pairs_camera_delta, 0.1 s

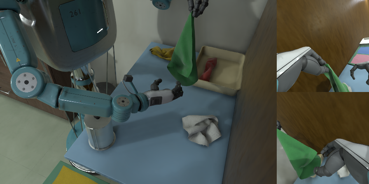R 112 -33 793, 34 -49 80, 94 23 -26, 51, tips 15 14 124, 21 80 125, 4 80 125. L 196 -275 739, -6 96 25, -60 -24 76, 0, tips 16 -40 125, 22 -51 126, 6 -48 125. Base. Camera 1582, 0 -72 -70

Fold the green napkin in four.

R: position x=-1 y=-4 z=+1 rotation rx=+0.3 ry=-0.9 rz=-1.2 grip=-2 thumb thumb_x=+0 thumb_y=+1 thumb_z=+0 index index_x=+0 index_y=-1 index_z=+0 middle middle_x=+0 middle_y=-1 middle_z=+0 | L: position x=-1 y=-2 z=+0 rotation rx=+0.0 ry=+3.5 rz=+3.7 thumb thumb_x=+2 thumb_y=-29 thumb_z=-14 index index_x=-3 index_y=+21 index_z=-10 middle middle_x=-1 middle_y=+8 middle_z=-5 | base forward=+0 left=+0 turn_left=+0.0
